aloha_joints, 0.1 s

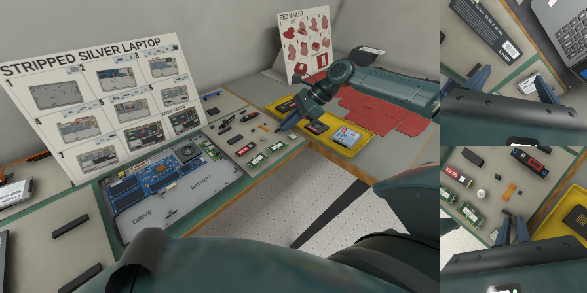R joints 72 78 -76 89 112 -70 -60, 469 -396 24, 20 45 -87, 91 -40 0, 15. L joints 112 80 -100 116 -82 99 0, 369 368 110, 0 0 -100, 60 80 0, 92. Torso joints 254. Base. Head -20 46. Camera 105 -27 402, 66 -24 -72, -34 -94 0
[1.950, 1.389, -1.750, 2.031, -1.425, 1.719, -0.002, 0.84, 1.257, 1.361, -1.329, 1.559, 1.957, -1.228, -1.055, 0.13, 0.254, 0.000, 0.000, 0.000, -0.346, 0.800]

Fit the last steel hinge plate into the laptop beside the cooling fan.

[1.950, 1.389, -1.750, 2.031, -1.425, 1.719, -0.002, 0.84, 1.252, 1.360, -1.331, 1.561, 1.954, -1.219, -1.054, 0.13, 0.254, 0.000, 0.000, 0.000, -0.346, 0.800]
